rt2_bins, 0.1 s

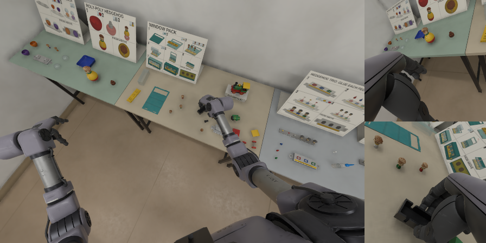R 554 -305 45, 0 0 -100, 96 29 0, 24, tips 15 25 124, 22 64 126, 5 64 125, -11 40 59, -27 38 54. L 594 425 251, 0 0 -100, -100 0 0, 96, tips 15 12 123, 26 -105 124, 5 -106 125, -16 -106 122, -40 -102 103. Base. Camera 213 -20 882, 34 -13 -93, -36 -93 0

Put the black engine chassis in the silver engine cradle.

0 114 123 130 128 128 107 231 128 128 128 128 128 128 128 128 128 128 128 128 128 128 128 128 128 128 128 128 128 0 128 128 128 128 128 128 128 128 128 128 128 128 128 128 128 128 128 128
